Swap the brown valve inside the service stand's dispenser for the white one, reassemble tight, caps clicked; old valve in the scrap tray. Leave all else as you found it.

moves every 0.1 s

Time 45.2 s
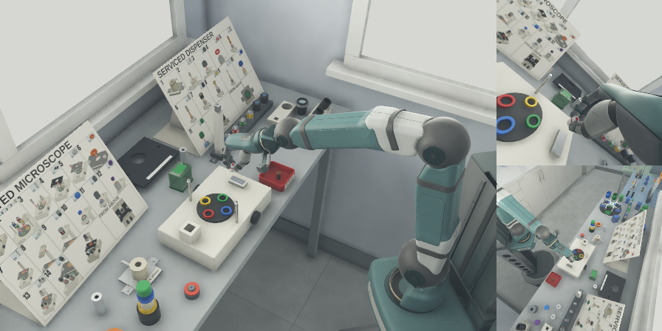C543 R491734503483597514420477555004t514538624i524558626m506556624e591656435

R460502459493494499500
R460505460494493498500
R460507460496492498500
R460509460497491498500i498491497m500498500
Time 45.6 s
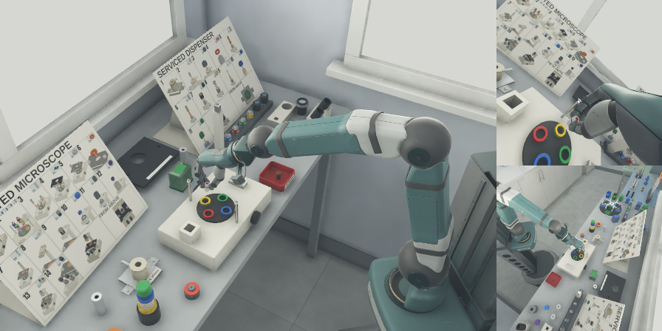C543 R474735486484599504414484549004t514538624i524558626m506556624e582658437

R460510459499490497500
R460511459500489497500
R462512459501488497500
R462513459502487497500
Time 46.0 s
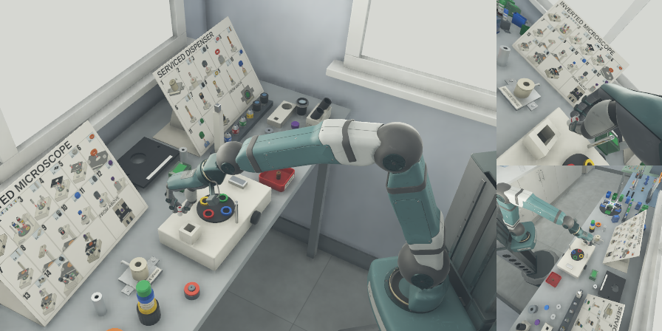C543 R456740467489599500406489532005t514538624i524558626m506556625e570662437

R463514459503487497500
R464515458503487497500
R467515459504487498500
R470513462504488498500
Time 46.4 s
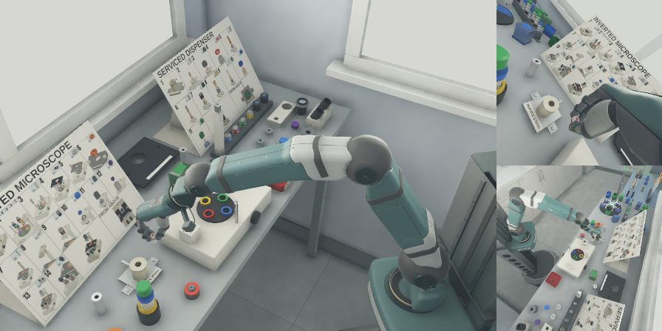C543 R440747450494600503401493513005t514538624i524558626m506556625e556669435

R476511468503490499500
R483508476502492499500t503510497
R491505485501495500500
R496502494
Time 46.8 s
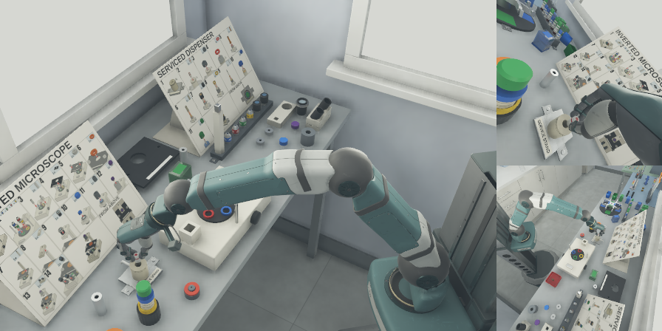C543 R433750440495600507400495501005t515538624i524558626m506556625e549674433

hold
hold
R500500499500500500500
hold
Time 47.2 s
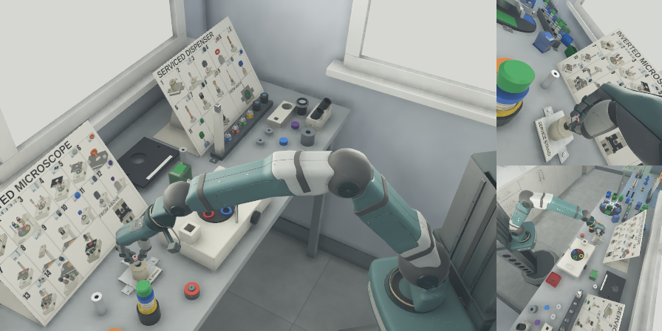C543 R432750440495600507400495500005t515537624i524558626m506556625e548674433

hold
hold
R502502501499501501500
R502505502499502501500
R502507502499501501500
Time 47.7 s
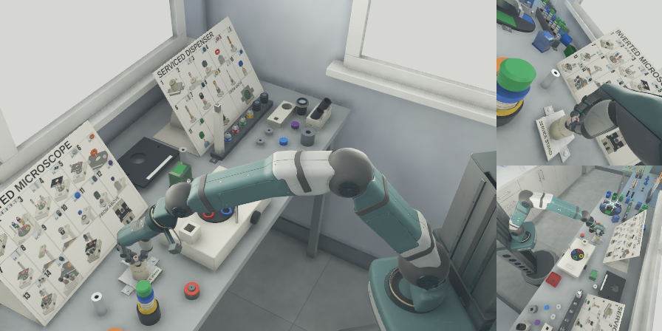C543 R433751440494600506400494502005t515537624i524558626m506556625e549674433

R500508500
R500508500
R500507500t502507498i499493498
R500504500t501503499i500498499m500499499
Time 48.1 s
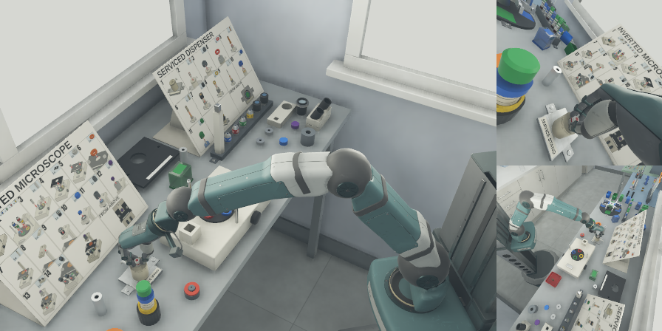C543 R433755440493600506400493502005t515537624i524558626m506556625e548674433

R500502500t500499500i500501500m500501500
Rt500497500i499503500m500503500
Rt500494500i500505500m500505500
Rt500488500i500509499m500511500
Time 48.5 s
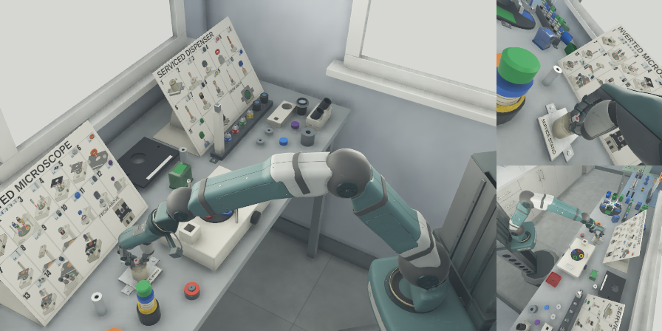C543 R433755440493600506400493502009t515536624i524562626m506559625e548674433

Rt501487500i500508499
Rt501487500i500503499m500505500
Ri500499500
Rt500500501m500499500
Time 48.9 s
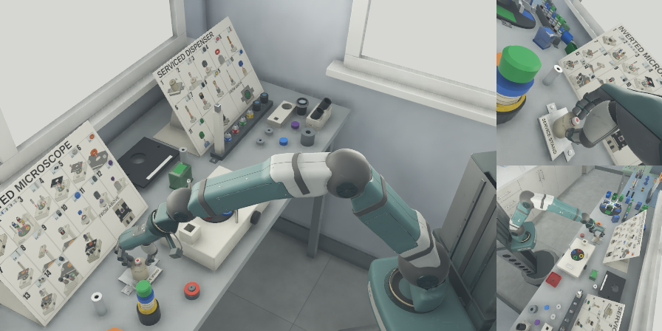C543 R433755440494600506400493502029t515523624i524568625m506567625e548675433

Rt500504500
Rt500505500
Rt500502500
Rt500504499i499498499m500498499
Rt500508498i499496499m500496498
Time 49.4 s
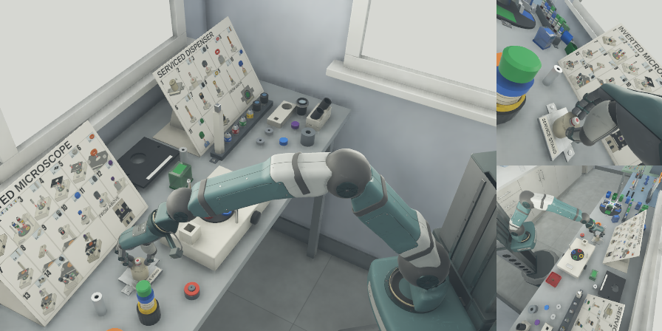C543 R433755440493600506400493502025t515526624i524566625m506566625e548675433

Rt501510498i499495499m500495499
hold
R500499500t501506499m500498500
R499491500t500501499i500503500m500502500
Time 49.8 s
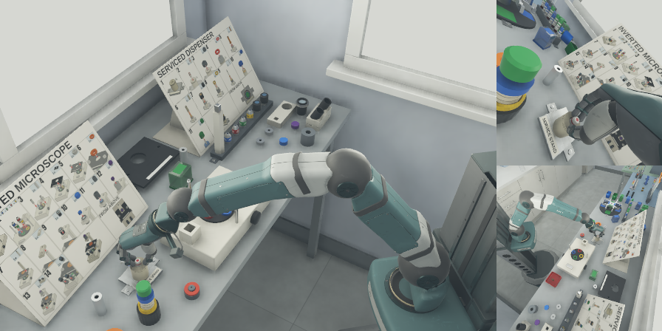C543 R433755440494600506400493502015t516531623i523561624m506562624e548674433

R501483499t500496500i501507501m500507501
R508483496t499483501i501516501m500516501
R517489493499500499500t499483502i501515501m500515501
R527497488498500498500
